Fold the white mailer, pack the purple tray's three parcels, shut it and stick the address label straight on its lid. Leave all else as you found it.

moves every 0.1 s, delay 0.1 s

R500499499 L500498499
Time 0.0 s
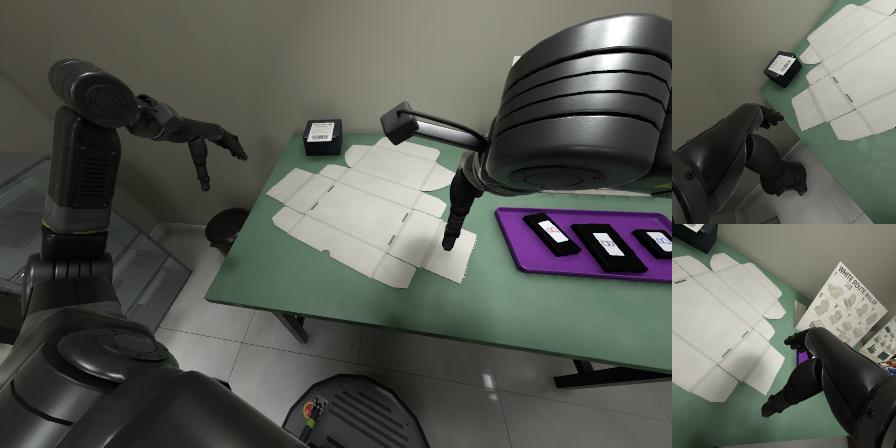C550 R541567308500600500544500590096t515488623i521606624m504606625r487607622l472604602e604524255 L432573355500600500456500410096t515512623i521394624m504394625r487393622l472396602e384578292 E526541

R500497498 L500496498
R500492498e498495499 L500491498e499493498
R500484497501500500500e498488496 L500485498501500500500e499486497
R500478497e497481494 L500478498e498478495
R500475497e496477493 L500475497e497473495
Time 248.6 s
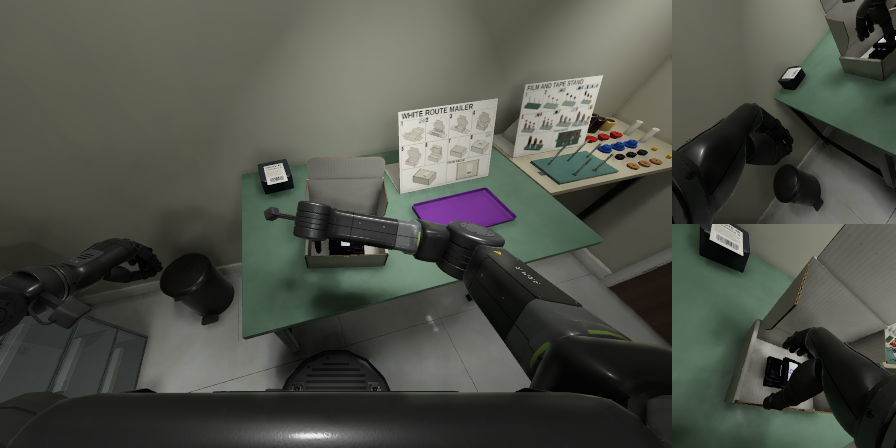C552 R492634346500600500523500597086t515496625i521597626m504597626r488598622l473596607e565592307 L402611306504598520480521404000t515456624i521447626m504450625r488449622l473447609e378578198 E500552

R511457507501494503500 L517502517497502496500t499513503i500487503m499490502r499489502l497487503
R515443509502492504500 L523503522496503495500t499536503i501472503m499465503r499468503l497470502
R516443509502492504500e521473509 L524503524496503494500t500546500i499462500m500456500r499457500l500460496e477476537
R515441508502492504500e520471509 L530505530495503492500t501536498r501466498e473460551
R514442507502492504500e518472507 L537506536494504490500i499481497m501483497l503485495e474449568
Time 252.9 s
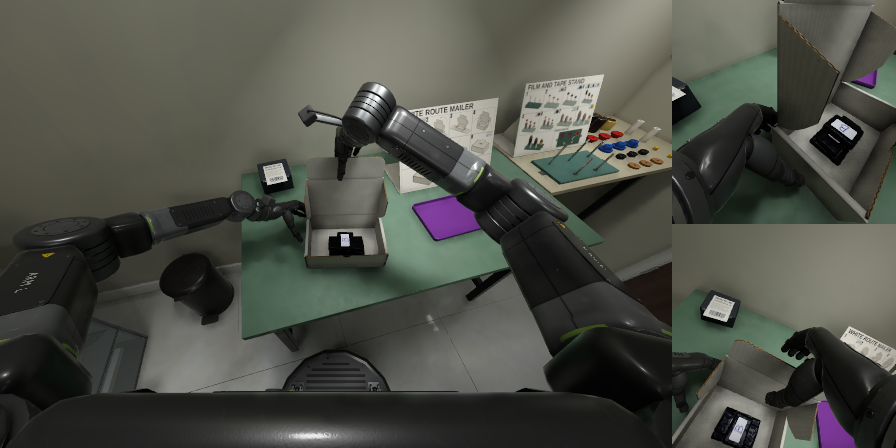C552 R504591372486599506498494600071t515503625i521588626m504588626r488589622l474583611e578572312 L478646362559577474459500409089t515505625i521402625m504401625r487401621l473404607e397577297 E500552

Rt500502500i500496500m500495500r500496500l499508498
Rt500502500i500495500m500495500r500496500
Rt500502500i500495500m500495500r500495500
Rt500502500i500495500m500494500r500495500
Rt500502500i500495500m500494500r500495500
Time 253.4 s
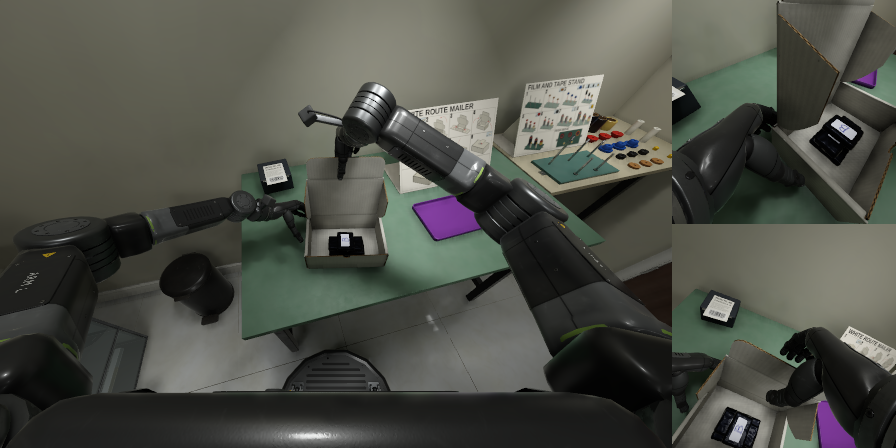C552 R504591372486599506498494600060t515506625i521580626m504580626r488582622l473590609e578572312 L478646362559577474459500409089t515505625i521402625m504401625r487401621l473404607e397577297 E500552

Rt500503500i500495500m500494500r500495500
Ri500495500m499494500r500495500
Rt500503500i500494500m499494500r500495500
Rt500503500i500494500m500494500r500494500
Rt500503500i500494500m500494500r500494500
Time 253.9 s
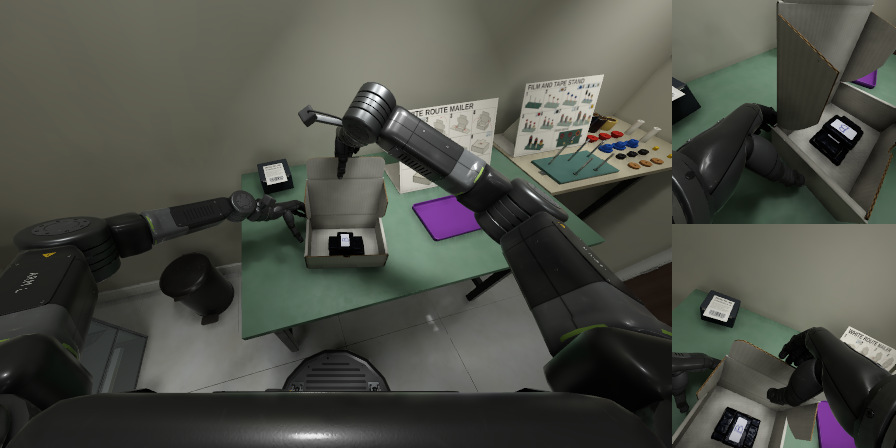C552 R504591372486599506498494600047t515509625i521572626m504570626r488574622l473590609e578572312 L478646362559577474459500409089t515505625i521402625m504401625r487401621l473404607e397577297 E500552

Rt500504500i500494500m500494500r500494500
Rt500505500i500494500m500494500r500494500
Rt500505500i500494500m500494500r500494500
Rt500506500i500494500m500494500r500494500
R501499498501500500500t500506500i500494500m500494500r500494500
